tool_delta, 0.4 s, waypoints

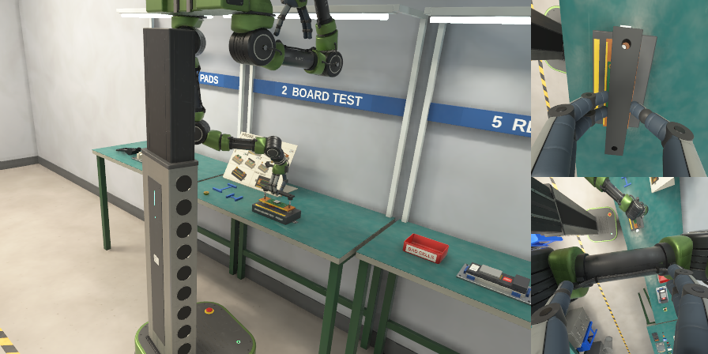R 95 -48 1478, 0 100 0, 79 0 62, 126, tips 0 -75 146, 12 74 147, -12 74 147. L 101 649 1728, -2 100 -2, 64 3 77, 25, tips 0 21 144, 12 -21 146, -12 -21 146. Base. Camera 1572, 2 32 95, 100 -6 0

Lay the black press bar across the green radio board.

R500500500 L499498503499501499485t500485495i500513496m500513496 B500500500
